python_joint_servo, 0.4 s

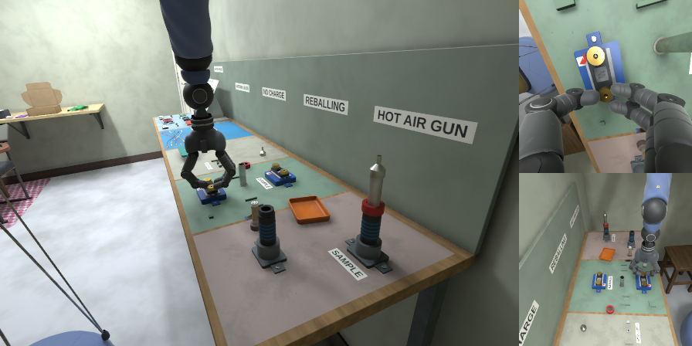R joints 105 29 -132 112 -53 -1 -169, 673 -159 44, 0 1 -100, 92 -40 0, 15, tips 0 -20 159, 15 17 160, -15 17 160. Torso joints 752. Base. Camera 465 -853 383, 43 81 -39, 87 -49 -6
arm.servo_j([1.825, 0.511, -2.302, 1.959, -0.928, -0.010, -2.942])
arm.gripper.move(0.015)
arm.move_thumb(0.000, -0.020, 0.159)
arm.move_index(0.015, 0.017, 0.160)
arm.move_middle(-0.015, 0.017, 0.160)
torso.move(0.752)
base.move(0.000, 0.000, 0.000)

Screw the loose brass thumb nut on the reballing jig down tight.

arm.servo_j([1.814, 0.521, -2.285, 1.957, -0.943, -0.013, -2.817])
arm.gripper.move(0.000)
arm.move_thumb(0.000, -0.018, 0.157)
arm.move_index(0.015, 0.012, 0.158)
arm.move_middle(-0.015, 0.012, 0.159)
